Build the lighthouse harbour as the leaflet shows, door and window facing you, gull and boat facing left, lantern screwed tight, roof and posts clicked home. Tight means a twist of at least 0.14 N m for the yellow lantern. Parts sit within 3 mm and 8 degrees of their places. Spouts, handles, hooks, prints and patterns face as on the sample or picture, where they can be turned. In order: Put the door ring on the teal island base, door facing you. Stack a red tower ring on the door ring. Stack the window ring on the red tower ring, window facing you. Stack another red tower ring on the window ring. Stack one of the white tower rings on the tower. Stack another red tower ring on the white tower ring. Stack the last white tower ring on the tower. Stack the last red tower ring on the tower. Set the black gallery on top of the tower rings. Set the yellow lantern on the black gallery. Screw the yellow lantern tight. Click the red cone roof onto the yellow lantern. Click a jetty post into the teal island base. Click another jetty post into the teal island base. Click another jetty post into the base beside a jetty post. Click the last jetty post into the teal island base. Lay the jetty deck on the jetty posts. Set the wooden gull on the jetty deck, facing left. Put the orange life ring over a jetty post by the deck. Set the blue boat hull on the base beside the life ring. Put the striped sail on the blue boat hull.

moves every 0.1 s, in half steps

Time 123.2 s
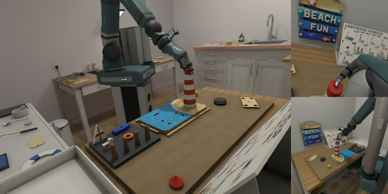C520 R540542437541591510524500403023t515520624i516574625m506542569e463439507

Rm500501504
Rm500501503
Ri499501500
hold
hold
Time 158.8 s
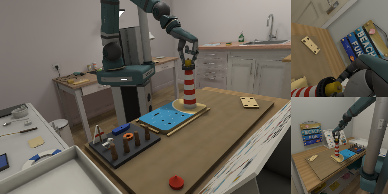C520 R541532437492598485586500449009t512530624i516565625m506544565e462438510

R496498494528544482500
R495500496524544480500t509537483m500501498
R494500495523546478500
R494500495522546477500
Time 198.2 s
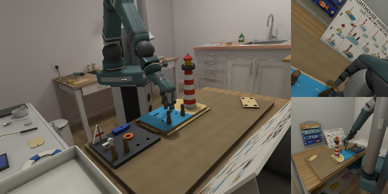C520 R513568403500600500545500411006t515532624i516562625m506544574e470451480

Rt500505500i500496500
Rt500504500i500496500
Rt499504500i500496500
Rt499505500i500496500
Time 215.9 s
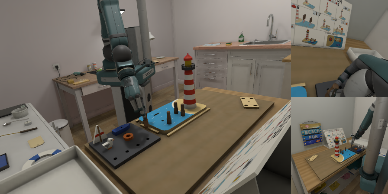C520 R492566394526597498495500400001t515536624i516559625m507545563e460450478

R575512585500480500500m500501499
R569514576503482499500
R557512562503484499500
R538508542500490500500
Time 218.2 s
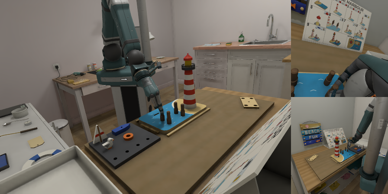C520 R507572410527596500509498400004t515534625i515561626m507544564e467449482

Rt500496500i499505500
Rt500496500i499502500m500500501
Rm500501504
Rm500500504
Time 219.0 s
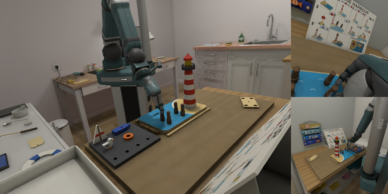C520 R507571410520598501518498402010t515529625i515564626m507544569e467449483

R505486498497472521500m499500502
R505486498497472521500m499500502
R504488500496474518500m500500502
R504488500495478515500m500500502
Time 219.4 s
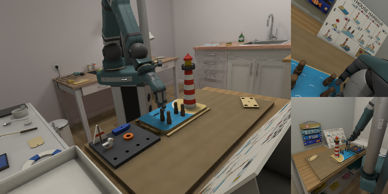C520 R507568410505600501538499407010t515529625i515564626m506544571e467448484

R504494502498486510500m500500502
R502498501498494504500m500500502
hold
R500500500500500500500
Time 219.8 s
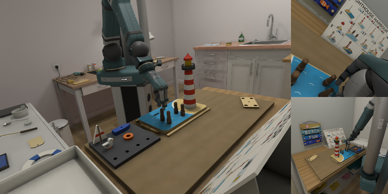C520 R508568410500600500544500410010t515529625i515564626m506544574e467447485

Rt500506500i501494500
hold
Rt500506500i501494500
Rt500505500i501494500
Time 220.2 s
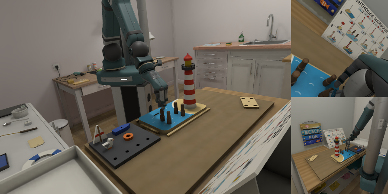C520 R508568410500600500544500410001t515535625i516558626m506544574e467447485

Rt500505500i501494500
Rt500505500i501494500
Rt500505500
Rt500504499i500495499
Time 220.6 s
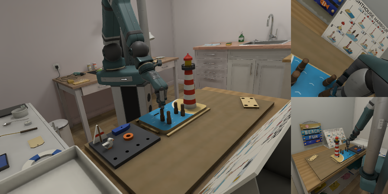C520 R508568410500600500544500410000t515540625i517553626m506544574e467447485

R500502500t500508497i501491497m500500498
R500510500m500500497
R500514500t500505499i500496499m500500497
R499516502t500503499i500501500m500500498
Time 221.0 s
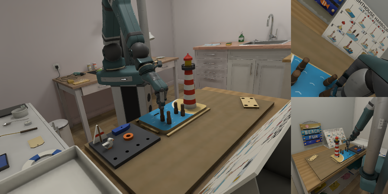C520 R508569410500600500544500410000t515540625i517550625m506544571e467448484

R499520502t501505499i500499500m500499500
R499526502t501506499i501497499m500499501
R498528499t501508498i501496498
Rt502514496i502489496m500500498
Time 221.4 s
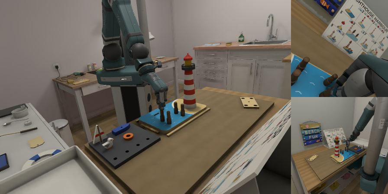C520 R508569410501600499544499410000t515540625i517551625m506543571e467448483

Rm500500497
hold
Rt501508498i500495498m500500497
R500518500t501505499i500498500m500501499
R499498502t501503499i500501500m500500502
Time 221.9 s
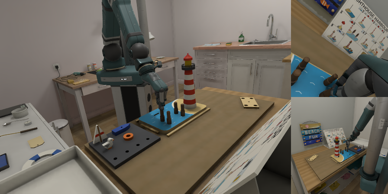C520 R508569410501600500544499410000t514541625i517550625m506543567e467448483

R503484517502496501500t501508498i501495499m500500504
R512478545499490502500t502514495i502488495m500501500
R520478575497484501500t501509497i501491497m500500499
R523480592499482502500t501491500i499509501m500500501
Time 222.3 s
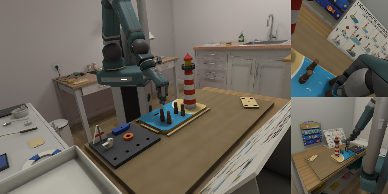C520 R509566416499600500548500412000t514542625i517552626m506544569e466444491

R527482598499480502500t501471501i499528501m500499504
R531482600499476502500t501466500i498532500m500500505
R537486601499474502500i499525499m500500502
R548490597499472502500m500500502
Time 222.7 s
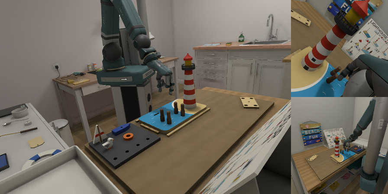C520 R516562439498600497564499423037t515511625i515582626m506543574e463440504

R563496588501470503500m500500501
R576502579501468503500
R588506567499468502500
R598512554497470501500
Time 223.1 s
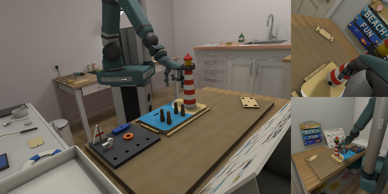C520 R530562455497600496580500440043t515507625i515586626m506543574e466439507

R604518541497472501500
R605520531499476502500
R608520519500480500500
R608520506498484499500
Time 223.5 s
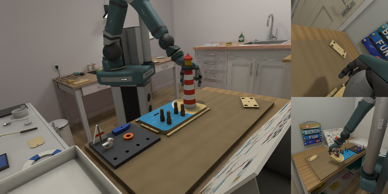C520 R552566461496600494589501455043t515507625i515587626m506543574e479444504

R607522492498486499500
R605522478498490499500
R601522467498492499500
R596520458496494498500
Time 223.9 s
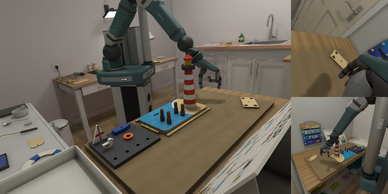C520 R571570457496600492592501462043t515507625i515587626m506543574e494454498

R593520455496496498500
R592520452498496499500
R593520451498496499500
R592520452496496498500
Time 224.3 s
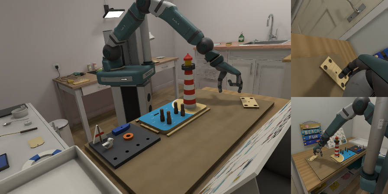C520 R591574448495599490594501465043t515507625i515587626m506543574e506468492

R582518456496496498500
R565516464
R542510475
R518504489
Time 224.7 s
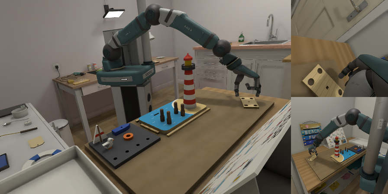C520 R608578439495599489594501467043t515507625i515587626m506543574e514481487

R504498495498500499500
hold
R500500500
R501512503
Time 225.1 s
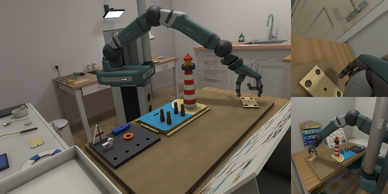C520 R608578438496599488594500467043t515507625i515587626m506543574e514482487

R505528504500498500500
R505538504
R504538502
R500528500
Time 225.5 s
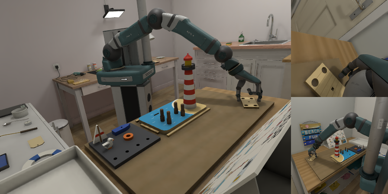C520 R609584439495599488595501468043t515507625i515587626m506543574e516487487

R500512500
hold
R499502502500500500500
Rt500505500i500496500
hold
R498502499
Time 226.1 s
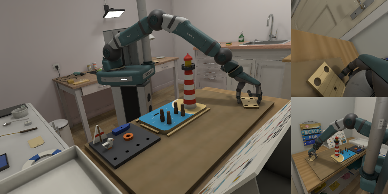C520 R609586439496599488595500468040t515509624i514584626m506543574e517487487

Rt501504500i501496500
Rt500504500
Ri500496500
Rt500504500i500495500
hold
Rt501502500i501498500
Rt501506500i501494500m500500497
R500494500
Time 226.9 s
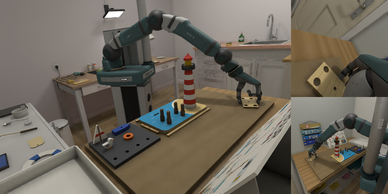C520 R609586439496599488595500468036t515511625i515582626m506543574e517487487

R500478500t500507499m500500497
R494462499t500507499i500494499m500500497
R481454498500502500500
R464444497500504500500m500500497
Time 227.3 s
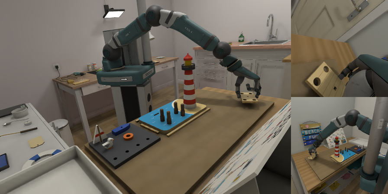C520 R607580439496599488595500467035t515512624i515581625m506543570e514482487

R448430494500506500500
R435422492500506500500i501493500m500500497
R431418492500506500500
R430418490502508501500
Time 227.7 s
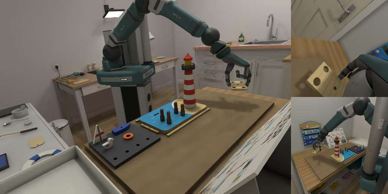C520 R595564437496599488593499463035t515512624i515581625m506544566e504466490

R430418490501508503500m500501498
R430418490501508503500
R429418491502508501500
R430418490500510500500
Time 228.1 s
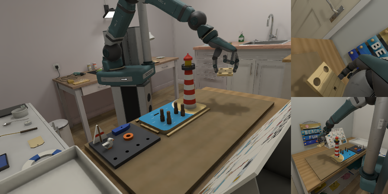C520 R578544436495599489590499457035t515512624i515581626m506544565e490453495

R428416489502510501500
R430416490501510503500
R431418488499508502500
R427422486499510502500
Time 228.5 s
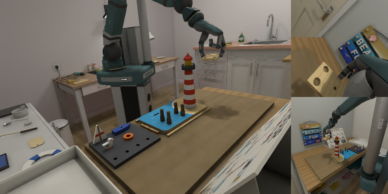C520 R563526434495599489587499451035t515512624i515581626m506545565e476444501

R422426482502512501500
R415440474502516501500
R408458466502518501500
R405480458500520500500
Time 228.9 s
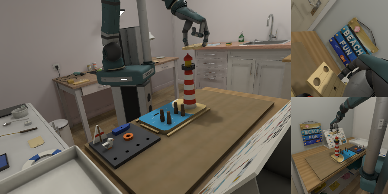C520 R545515428493599490580500440035t515512624i515581626m506545565e464439508

R405504452500520500500
R414532454499520502500
R429562458501516503500
R447584467500512500500
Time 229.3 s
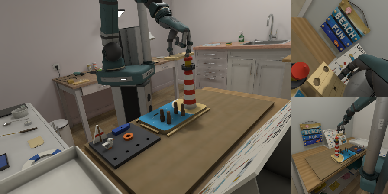C520 R529522421492599492572500431035t515512624i515581626m506545565e460438508

R463598476500508500500
R473602483500506500500
R476604485500506500500
R476604485500506500500
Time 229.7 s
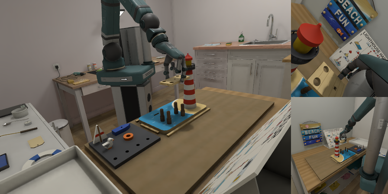C520 R523547416491599492568500426035t515512624i515581626m506545565e464441499

R476602485500506500500
R480590486500504500500
R483574490500504500500
R487548494
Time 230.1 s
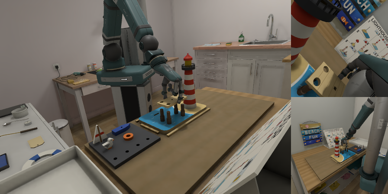C520 R519565414491599493565501424035t515512624i515581626m506545565e470447488

R495520497
R498502499498500499500
hold
hold
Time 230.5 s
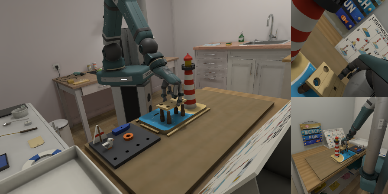C520 R518566414491599492565500424035t515512624i515581626m506545565e470447487

R500504500
R501508498
R501510498
R500510500
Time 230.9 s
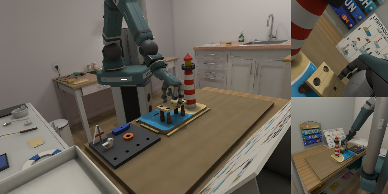C520 R518568413491599492565500424035t515512624i515581626m506545565e471448486

R500510500
R500512500
R500514500
R499514502
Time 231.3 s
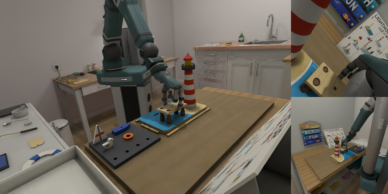C520 R518571413491599492565500424035t515512624i515581626m506545565e472449484

R499516502
R500520500
R500522500
R500518500
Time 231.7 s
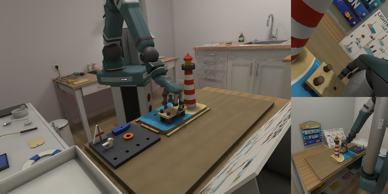C520 R518575413491599492565500424035t515512624i515581626m506545565e474451482

R500510500
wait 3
Rt500503500i500497500
Rt500499500i500499500
Rt500498500i500502500
Rt500496500i500504500
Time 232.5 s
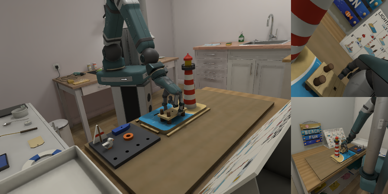C520 R518576413491599492565500424038t515510624i515583626m506545565e474452481

Rt500495500i500506500m500499502
Ri500504500m500499505
Rt500498500m500499507
Rm500500506
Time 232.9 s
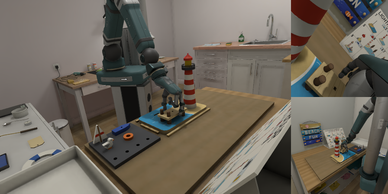C520 R518576413491599492565500424044t515506624i515587626m506543571e474452481

R498486499m500500504
R498462499m500500503
R485448493497500501500
R464448479495498506500
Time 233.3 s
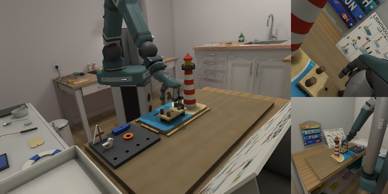C520 R517569413491599491565499424044t515506624i515587626m506543574e471449485

R442458464491496511500t500512500i500489500
R427474453490496513500
R418492449489498515500t500511500i500489500
R414508447487498514500t500509500i500488500
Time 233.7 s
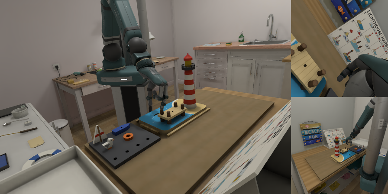C520 R500563402481597483567500426026t515518624i515575626m506543574e465447486

R414518447487498514500t500508500i500489500
R413520449487500514500t500509500i500493500
R413520449487500514500t500501500i500496499
R412520448487500514500t501505499i501492498m500500497
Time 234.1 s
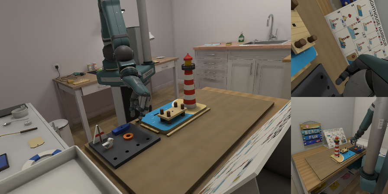C520 R485567392473593475567500426014t515526624i515566626m507543574e461450479

R412520448487500514500t500500499i500498500m500501500
R413520449487502514500t500504499i500496499m500500499
R423516456488502512500t500501501i500503501m500500502
R437514464491502511500t500501500i500499499m499500500
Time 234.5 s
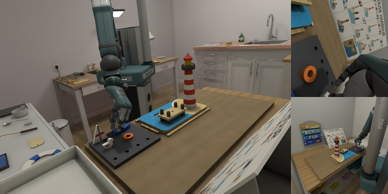C520 R465571380463586466567500425010t515528624i516563625m507543574e456454472

R458508476t500500501i500503501m500500501
R480504491498500504500
hold
hold
hold
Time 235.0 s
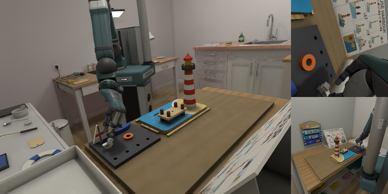C520 R461572378461585465567500425011t515528625i516565626m507543574e454456469

R495518491498502499500
R491536485
R493540486
R496534494
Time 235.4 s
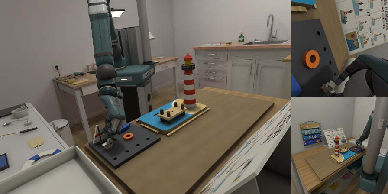C520 R460578376460585465566500425011t515528625i516565626m507543574e454460465

R498520499500500500500
hold
hold
Rt500506500i500494500
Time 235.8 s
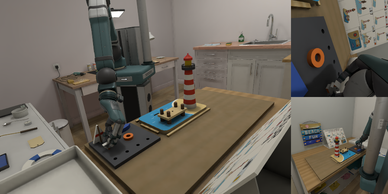C520 R460581376460585465566500425011t515528625i516565626m507543574e454461463

hold
Rt500506500i500494500
Rt500505500i501494500
Rt500505500i501494500
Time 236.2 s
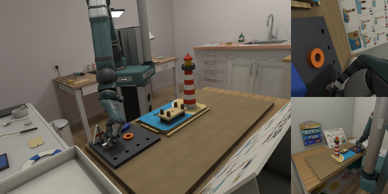C520 R460581376460585465566500425002t515534625i516558626m507543574e454461463

Rt500504498i501495498m500500499
R500498500t501506497i501494497m500500497
R499488502
R503478503m500500497
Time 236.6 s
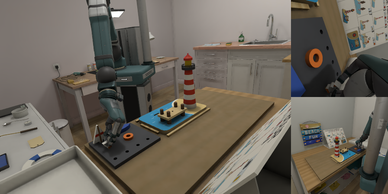C520 R460579376460585465566500425001t515535624i516558625m507543572e454461464

R515472511503500497500t500505499m500500497
R529468518504500495500
R547462531508500493500m500500497
R563456540509498489500
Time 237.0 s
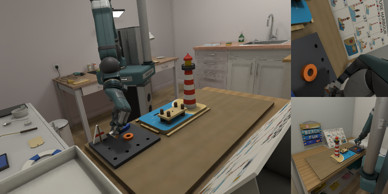C520 R468572381464588469566500425001t515534624i516557625m507544568e456455470

R572452544510500487500
R573452547512500488500
R573452547512500488500
R575454548512500488500
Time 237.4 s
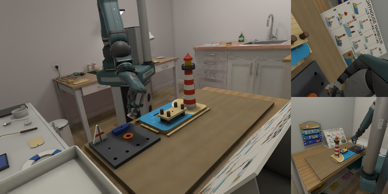C520 R484561391473593476566500425001t515534624i516557625m507544567e459448481

R578460547513502486500
R581468548513502486500
R582488551511502485500
R582510551511504485500
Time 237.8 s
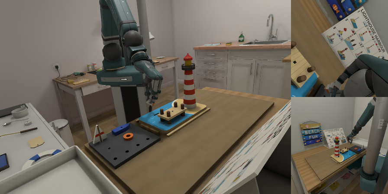C520 R501557402483597484565499424001t515534624i516557625m507544567e462445489

R578534547513504486500
R570548543512506488500
R557546535509504489500t501506499i500495499m500501499
R542536528506504492500
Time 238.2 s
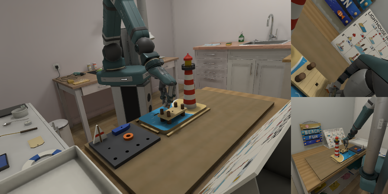C520 R514566410490599493562500422001t515535625i516558626m507544567e468447486

R524520515503502495500
hold
hold
hold
hold
